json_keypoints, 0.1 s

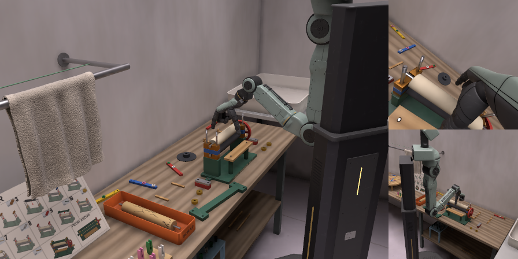R 436 243 195, 0 0 -100, 77 64 0, 83, tips 19 -13 147, 19 125 148, 8 52 89, -13 49 79. Base. Camera -1041 852 866, 88 -27 -39, -31 -95 -3
{"arm": {"points": [435.5, 243.3, 314.9, 396.2, 210.4, 194.9, 475.4, 276.0, 195.0], "thumb": [19.3, -13.2, 147.2], "index": [19.5, 124.9, 148.4], "middle": [8.2, 52.4, 89.4], "ring": [-13.4, 48.8, 79.2]}, "base": [0.0, 0.0, 0.000]}

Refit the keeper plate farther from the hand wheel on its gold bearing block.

{"arm": {"points": [432.9, 246.3, 321.8, 396.2, 215.6, 201.8, 470.2, 276.8, 201.9], "thumb": [19.3, -7.2, 148.7], "index": [19.5, 118.9, 149.9], "middle": [8.2, 52.4, 89.2], "ring": [-13.4, 48.7, 78.6]}, "base": [0.1, 0.0, 0.000]}
